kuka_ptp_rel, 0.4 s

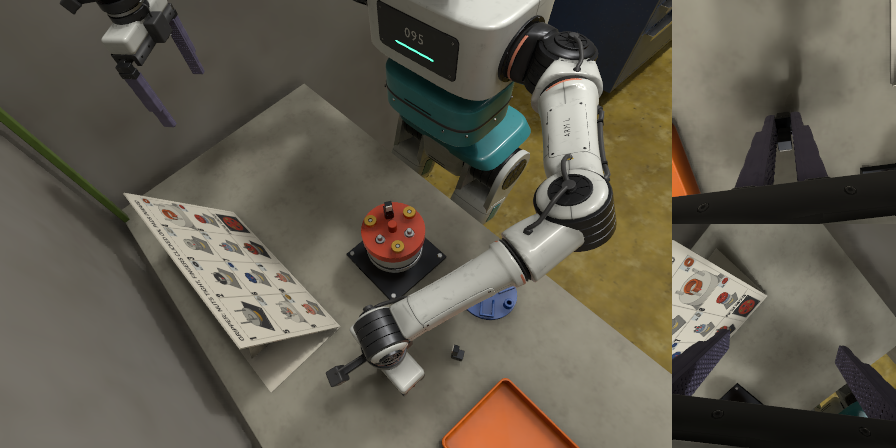R joints 127 22 -105 50 -63 111 -97, 541 -225 362, 0 0 -100, -82 -58 0, 128. L joints 101 39 -119 63 -71 75 16, 578 347 35, -1 0 -100, -4 -100 0, 18. Torso joints 367. Base. Camera 654 481 866, -22 -47 -86, -74 65 -16

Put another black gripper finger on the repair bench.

R: PTP_REL {A1 -0.05, A2 -0.13, A3 -0.01, A4 -0.19, A5 -0.02, A6 0.02, A7 -0.07}
L: PTP_REL {A1 -2.03, A2 -0.51, A3 0.04, A4 -1.73, A5 -0.11, A6 -1.36, A7 -1.03}
L: GRIP(0.0)
